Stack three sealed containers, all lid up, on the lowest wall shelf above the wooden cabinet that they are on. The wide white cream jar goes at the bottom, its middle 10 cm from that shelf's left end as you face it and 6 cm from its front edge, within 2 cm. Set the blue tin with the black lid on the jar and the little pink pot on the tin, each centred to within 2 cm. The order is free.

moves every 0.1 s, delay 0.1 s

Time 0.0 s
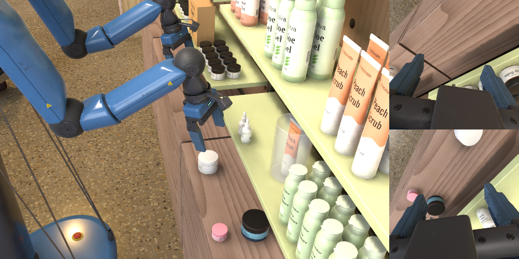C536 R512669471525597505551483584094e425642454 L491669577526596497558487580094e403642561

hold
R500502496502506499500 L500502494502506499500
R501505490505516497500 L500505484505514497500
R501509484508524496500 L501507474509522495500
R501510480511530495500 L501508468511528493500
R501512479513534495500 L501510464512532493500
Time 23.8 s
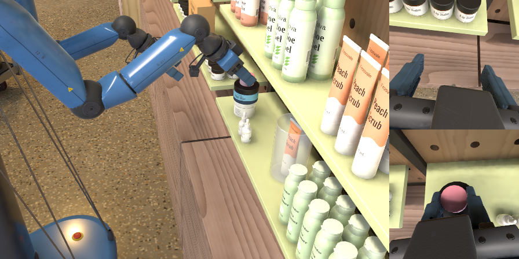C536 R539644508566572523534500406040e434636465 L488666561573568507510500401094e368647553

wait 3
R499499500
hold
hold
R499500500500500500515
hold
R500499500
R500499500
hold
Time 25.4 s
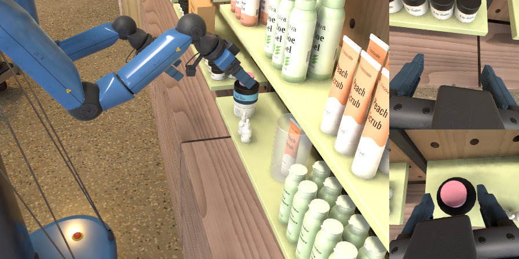C536 R535643507566572523534500406072e433637465 L488666561573568507510500401094e368647553

R456492484
R453491483
R454491484500500500500
R461493486
R471495489
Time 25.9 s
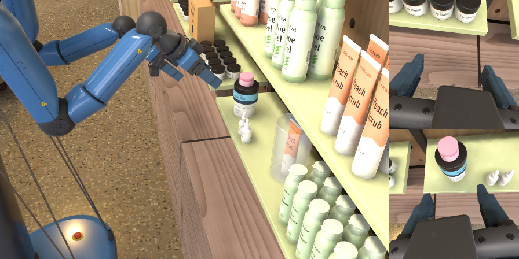C536 R509638498566571524534500406072e413645457 L488666561573568507510500401094e368647553

R485498495
R496500499
R500500500
hold
hold
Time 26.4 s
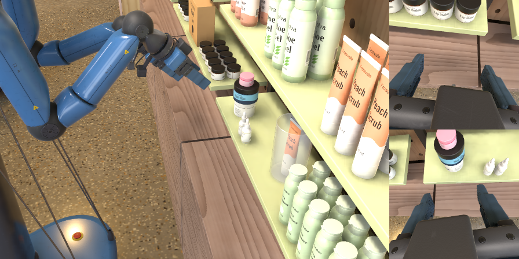C536 R506637496566571523534500406072e410646456 L488666561573568507510500401094e368647553

hold
hold
hold
hold
hold
hold
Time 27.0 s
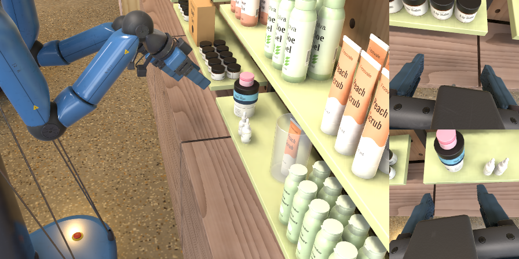C536 R505637496566571523534500406072e411646456 L488666561573568507510500401094e368647553

hold
hold
hold
hold
hold
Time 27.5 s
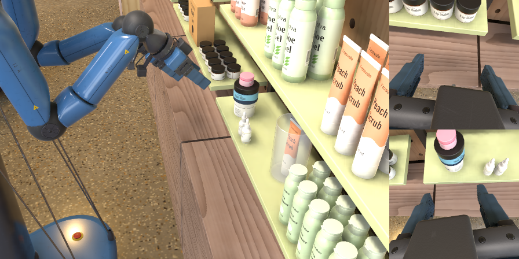C536 R505637496566571524534500406072e411646456 L488666561573568507510500401094e368647553

done
